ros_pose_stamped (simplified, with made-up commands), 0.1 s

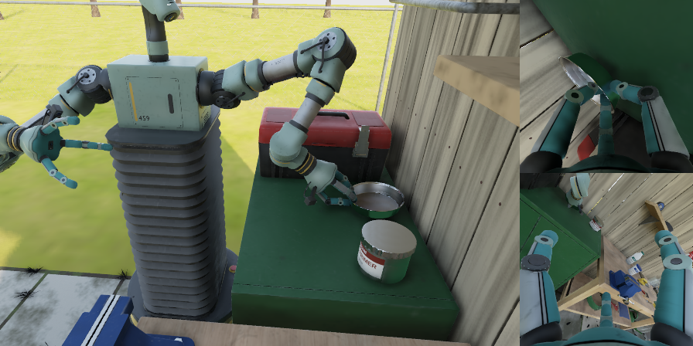R 431 -48 208, 13 99 -7, 94 -10 31, 142, tips 0 -82 147, 71 41 147, -71 41 147. L 295 600 34, -1 80 -60, 1 -60 -80, 5, tips 0 15 147, 7 -5 148, -6 -5 147. Camera 1097 408 543, -87 -7 -48, -8 100 1
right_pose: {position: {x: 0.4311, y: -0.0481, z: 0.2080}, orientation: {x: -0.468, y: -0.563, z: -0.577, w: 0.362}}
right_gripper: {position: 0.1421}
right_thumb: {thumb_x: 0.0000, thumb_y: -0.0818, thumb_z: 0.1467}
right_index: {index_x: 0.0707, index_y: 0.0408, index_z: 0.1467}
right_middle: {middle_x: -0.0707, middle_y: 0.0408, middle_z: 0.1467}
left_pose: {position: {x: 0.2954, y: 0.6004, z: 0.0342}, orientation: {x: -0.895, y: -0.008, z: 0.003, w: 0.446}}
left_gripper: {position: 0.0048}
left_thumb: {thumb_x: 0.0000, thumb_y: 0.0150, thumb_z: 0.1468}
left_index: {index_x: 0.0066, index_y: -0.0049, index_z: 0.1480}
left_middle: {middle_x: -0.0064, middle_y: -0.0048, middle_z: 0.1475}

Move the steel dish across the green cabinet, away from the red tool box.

right_pose: {position: {x: 0.4312, y: -0.0478, z: 0.2078}, orientation: {x: -0.467, y: -0.563, z: -0.578, w: 0.362}}
left_pose: {position: {x: 0.2956, y: 0.6003, z: 0.0503}, orientation: {x: -0.895, y: -0.008, z: 0.003, w: 0.447}}
left_gripper: {position: 0.0000}
left_thumb: {thumb_x: 0.0000, thumb_y: 0.0070, thumb_z: 0.1438}
left_index: {index_x: -0.0014, index_y: 0.0011, index_z: 0.1420}
left_middle: {middle_x: 0.0016, middle_y: 0.0012, middle_z: 0.1425}
